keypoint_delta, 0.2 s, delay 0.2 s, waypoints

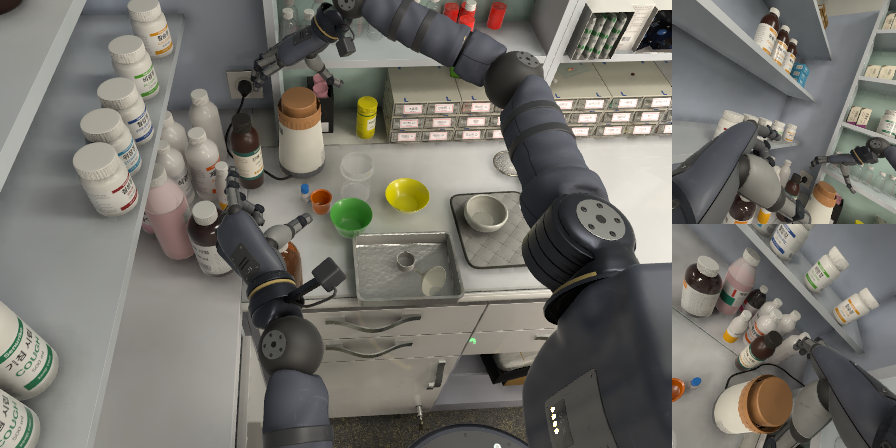R -68 654 833, 0 100 8, -100 0 -7, 96, tips 15 -36 107, 21 129 108, 4 130 109, -13 130 105, -31 124 84. L -84 529 443, 19 29 94, 83 47 -31, 72, tips 15 12 123, 15 -106 123, 6 -43 74, -10 -40 66, -22 -39 60. Camera 884, 1 80 60, 100 -1 0

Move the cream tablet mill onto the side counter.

R501521506500501499500501499t500512509i501486510m500488509r500489509l502489511 L500500500496498502504502499t500500501i501499500m500500500r500500501l500500500
